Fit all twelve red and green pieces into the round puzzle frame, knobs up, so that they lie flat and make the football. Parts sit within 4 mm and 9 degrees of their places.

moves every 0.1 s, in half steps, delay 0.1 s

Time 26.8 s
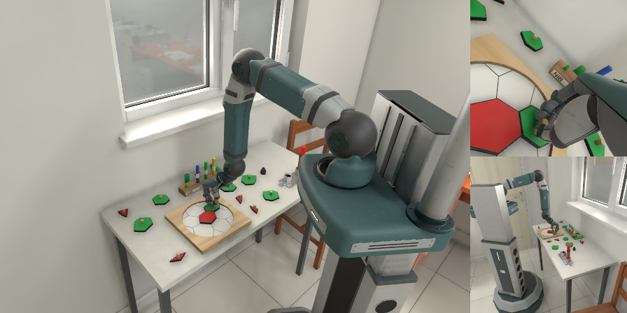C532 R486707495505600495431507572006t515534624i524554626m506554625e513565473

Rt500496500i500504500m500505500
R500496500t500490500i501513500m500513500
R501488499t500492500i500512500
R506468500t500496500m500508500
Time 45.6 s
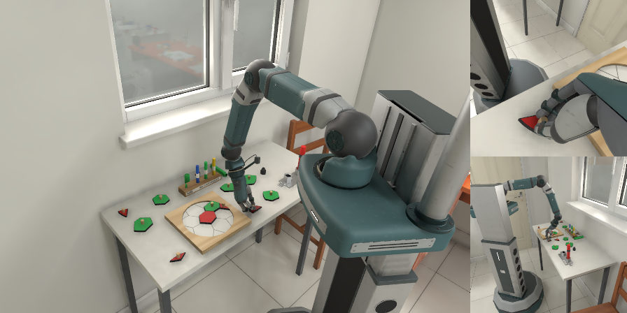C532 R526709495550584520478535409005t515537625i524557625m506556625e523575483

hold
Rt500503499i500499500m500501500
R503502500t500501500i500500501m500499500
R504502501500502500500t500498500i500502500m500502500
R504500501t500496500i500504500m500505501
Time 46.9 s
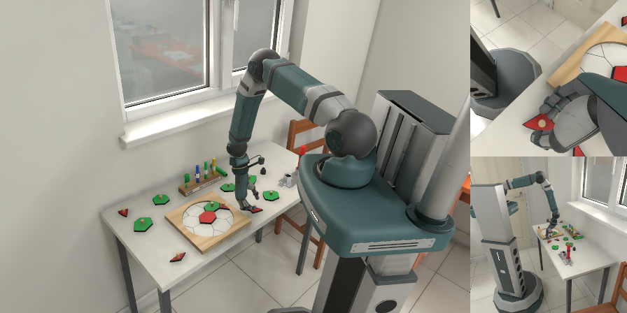C532 R527705496558579520450554432028t515525625i524567626m506569625e525566483

R501494504545594514500
R503496506541596521500
R503496506538598527500
R504496504534598531500
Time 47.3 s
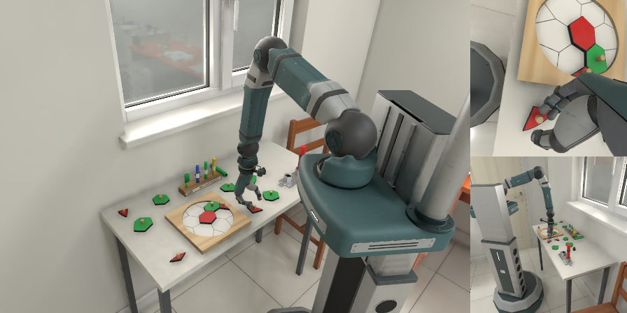C532 R528703496559580505420559497026t515526624i523567626m506567625e529558483

R506498503531598540500
R507500501530594544500
R508502500525586545500
R508506500518572544500
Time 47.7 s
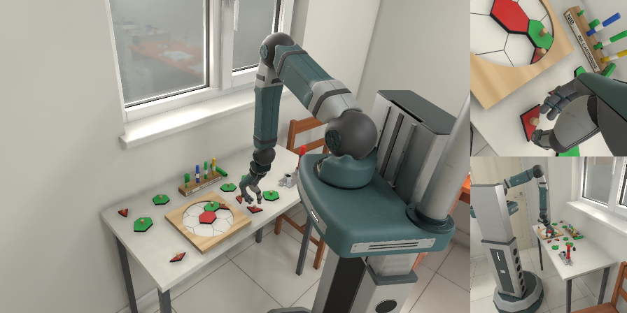C532 R528703496533594491430531564026t515526624i523567626m506567625e534556485

R508508500514552534500
R506508500508532523500
R503504500504514510500
R500502500501504504500
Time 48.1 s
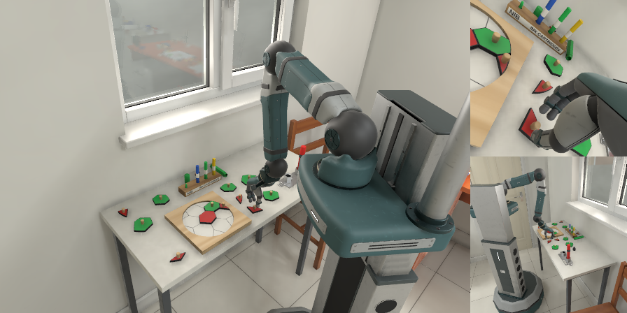C532 R528705496505600493457508590026t515526624i523567626m506567625e536563488

R500500500
hold
R500500500500502500500t500505500i500494499m500496500
R503506500497512506500
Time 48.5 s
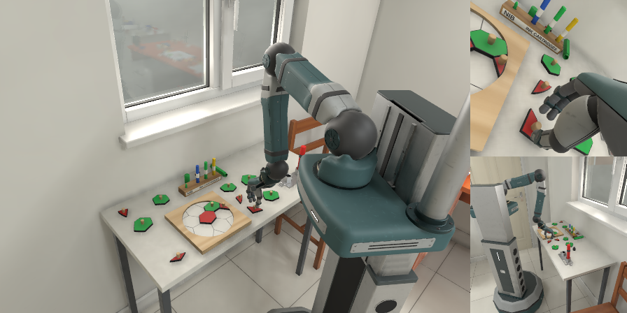C532 R528705496503600493459507591026t515526624i523567626m506567625e536564488

R504512501496522513500i500494500m500496500
R504516501496522513500t500504500i500496500m500495500
R504518501497514508500t500504500i500496500
R503516500499506504500t500504500i500495500m500495500
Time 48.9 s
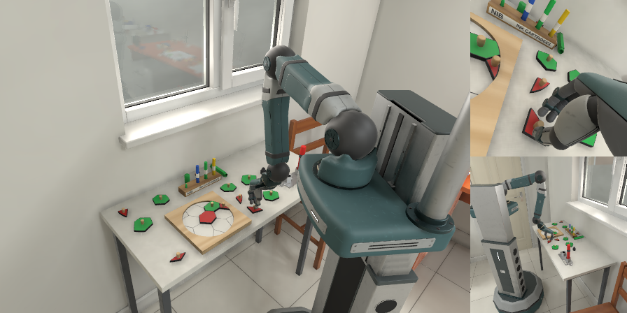C532 R528707496495599491469507595015t515531624i524561625m506562625e537566489

R501512499t500504500i500495500m500495500
R500504500500500500500t500504500i500495500m500495500
Rt500505500i500494500m500495500
Rt500502499i500499499m500500499
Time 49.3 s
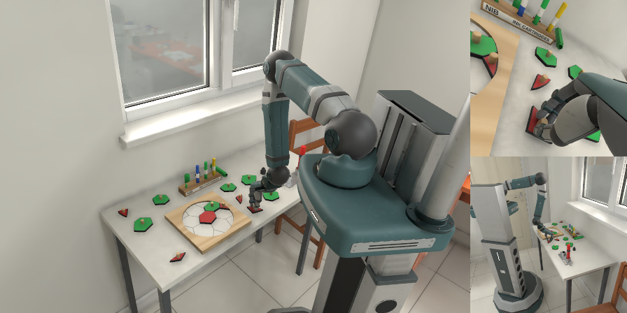C532 R529710496493599491472507596006t515535625i524556626m506557625e537569490

Rt500504498i499499499m500499499
hold
R500498500t500506498i499497499m500496499
R494486500500498500500t500505499
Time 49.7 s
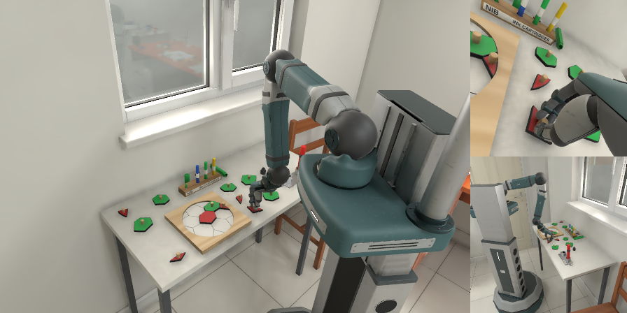C532 R529709496494599491472507596005t515536624i524555625m506557625e537569490

R482472501500494500500
R452460503501484499500
R419456504503472497500
R391458504504464496500
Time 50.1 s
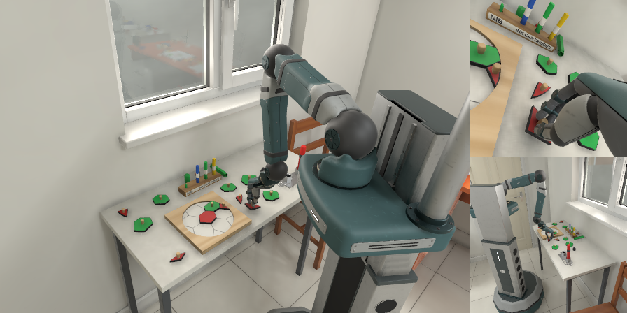C532 R524704497495599491467507594004t515536624i524554625m506556625e534563487

R371466504504462496500
R364476502504462496500
R364488502506464497500
R374504501506468497500
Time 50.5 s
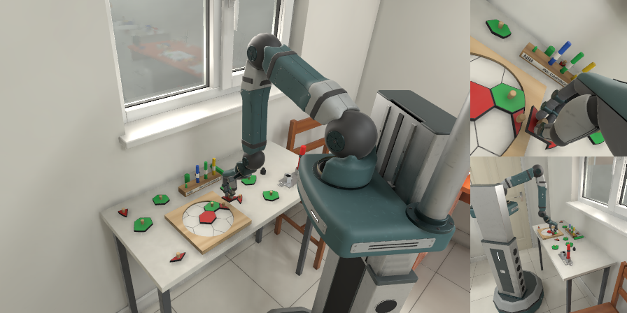C532 R500697498500600493443506582004t515536624i524554625m506556625e522555477

R391518501504474499500
R426526500503484500500
R462528498501492501500
R486520497
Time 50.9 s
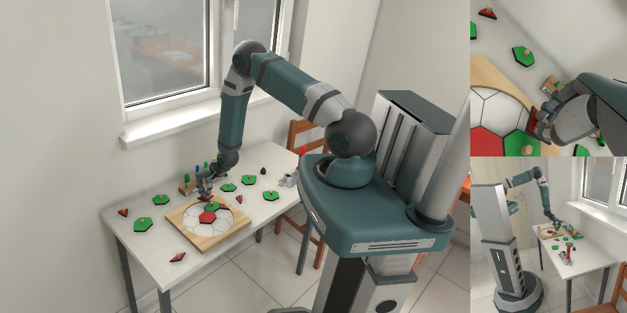C532 R478700499503600497429504570004t515536624i524554625m506556625e512560470

hold
hold
hold
R501502499504496501500
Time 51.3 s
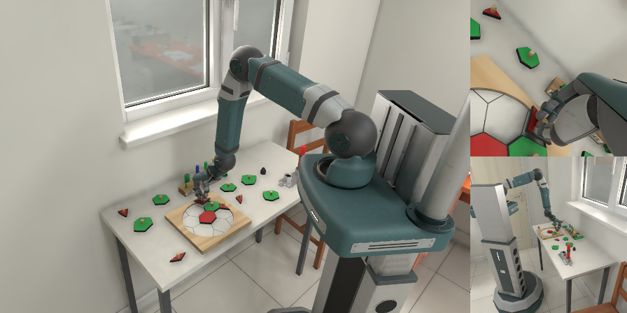C532 R476703499503600497428504569004t515536624i524554625m506556625e511563470

R503504497508494503500
R501508499
R500510500
R500512500
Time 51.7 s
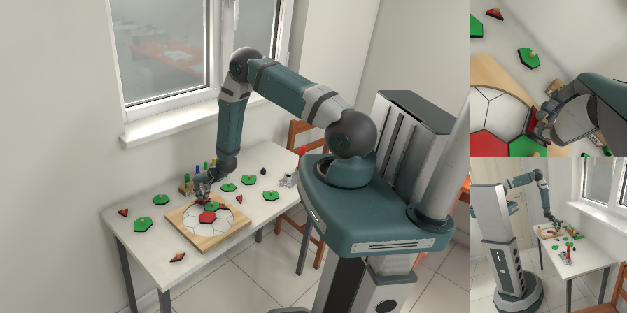C532 R476703498501600501426500567004t515536624i524554625m506556625e511564470

R501512499
R501510501
R503506503500502500500
R503506503
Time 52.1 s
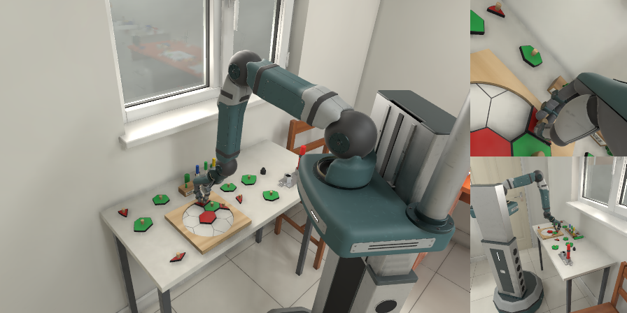C532 R476706498501600501426500567004t515536624i524554625m506556625e510566471

R503504503499502501500
R501502501
hold
R500502500500500500500
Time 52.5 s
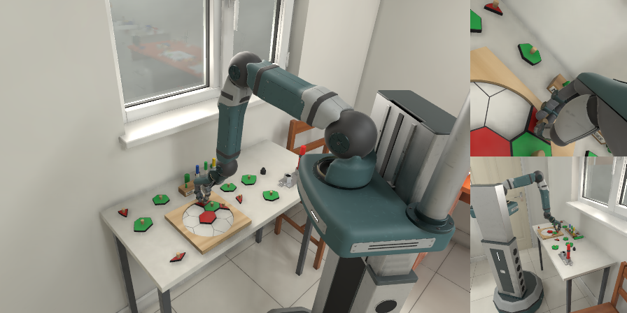C532 R477707499501600500427500569004t515536624i524554625m506556626e511567471

hold
Rt501504499i500498500
R501500499t500501500i500499500m500499500
R501498499t500499500i500501500m500501500
Rt500497500i500504500m500503500
Rt500495500i500506500m500505500
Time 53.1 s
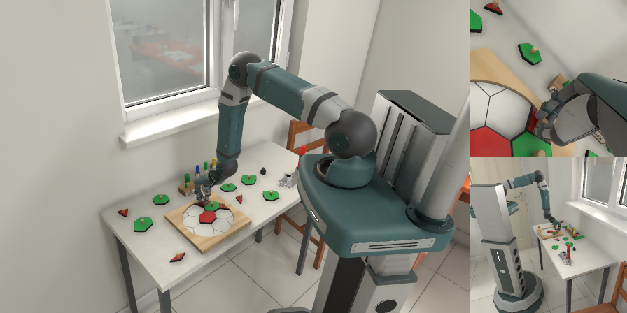C532 R477706499501600500427500569006t515535625i524555626m507557626e511567471

R499496501t500489500i500513500m500512500
R499490501t500493500i500510500m500510500
R503470503m500506500
R510448513499504499500
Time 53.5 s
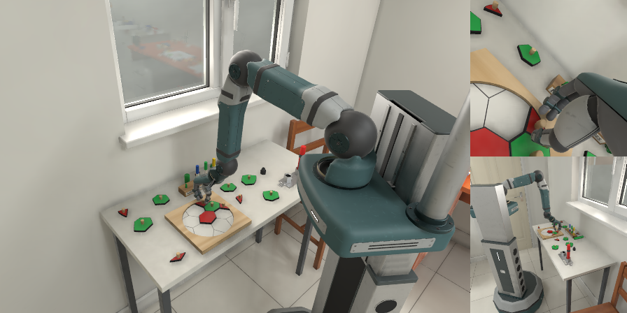C532 R477705499501600500427501569026t515526625i524566626m507567626e511566471

R530438541494512494500
R552444572489520491500
R572478595486526489500
R580512606484530490500
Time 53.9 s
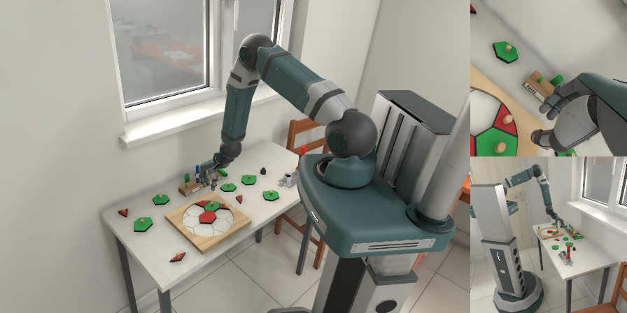C532 R485694509505600495435507576027t515526624i524567626m507568626e518555473

R577538603484528490500
R569548589486522491500
R549546561492514494500
R530534535497508497500
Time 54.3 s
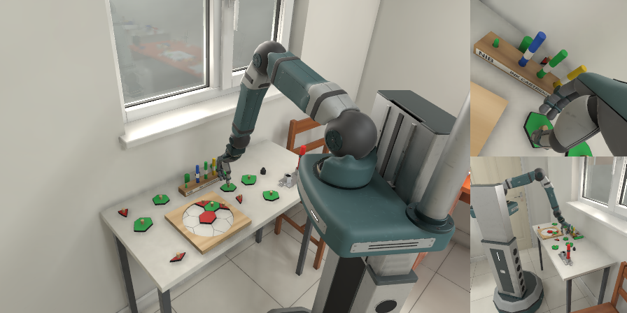C532 R499702528510598483451520585027t515526624i524567626m507568626e528562484

R514518517
hold
R501500501500500500500
hold
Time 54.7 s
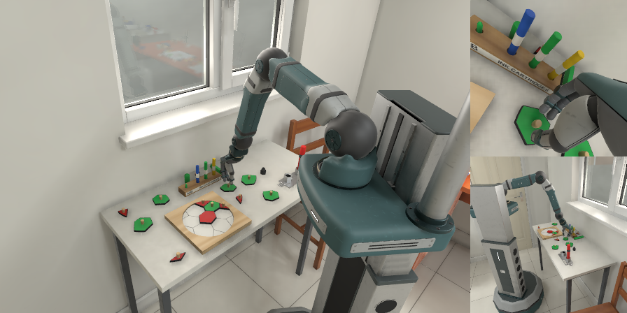C532 R502705531510598481453521586027t515526624i524567626m507568626e530567487

hold
R500506500t500506500i500494500m500494500
R500512500
R500516500i500494500m500494500
R499518499t500505500i500494500m500494500
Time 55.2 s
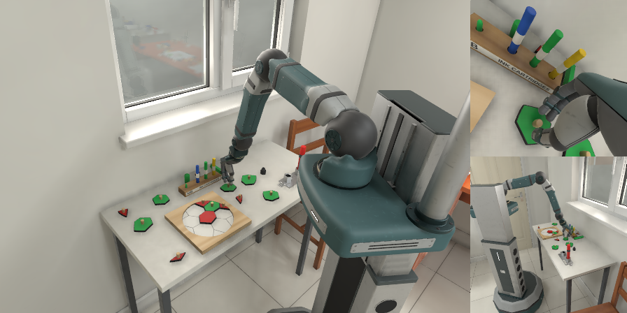C532 R502706531510598481453521586019t515530625i524564626m507564626e530568487

R499514499t500504500i500494500m500494500
R500510500t500504500i500494500m500494500
Rt500505500i500493500m500494500
Rt500500499i500493500m500499500
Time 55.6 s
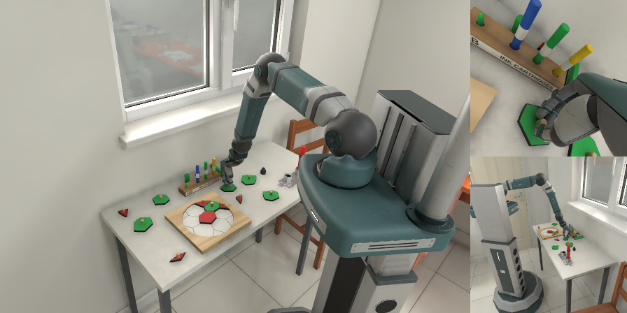C532 R502709531510598481453521586008t515534625i524557626m507557626e530571487

Rt500504498i499498498m500498498
Rt500505498i499499498
hold
hold
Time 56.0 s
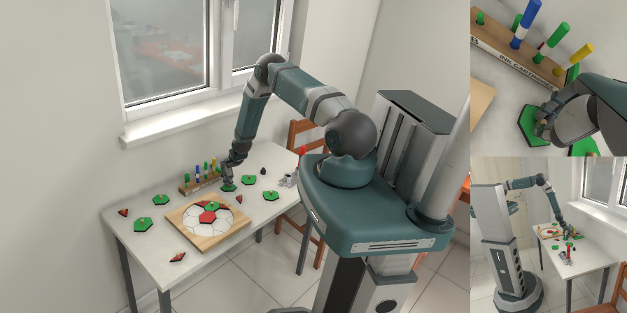C532 R502709531510598481453521586005t515535624i524554625m507555625e530571487

R499492499500492497500
R497486497500480492500
R494482497499460482500
R493484496497440472500
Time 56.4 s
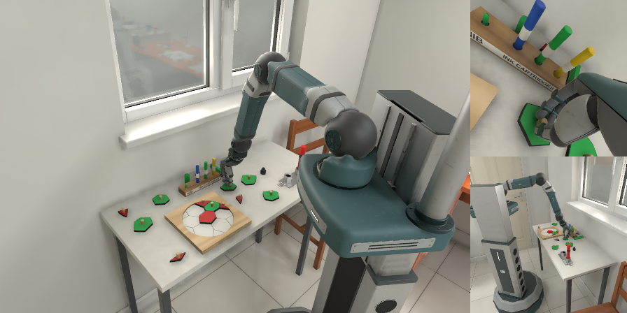C532 R502708531514597482448522583005t515536624i524555625m507556625e530570487

R492488494494420466500
R490492493494408466500
R490496490493404467500
R494498489492402469500
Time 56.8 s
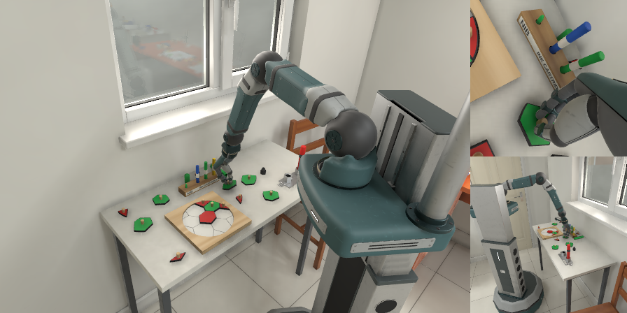C532 R501705530542590496420540545005t515536624i524555625m507556625e527569485

R497500489489402472500
R499500490487402476500
R499500490485402479500
R501502490482402482500
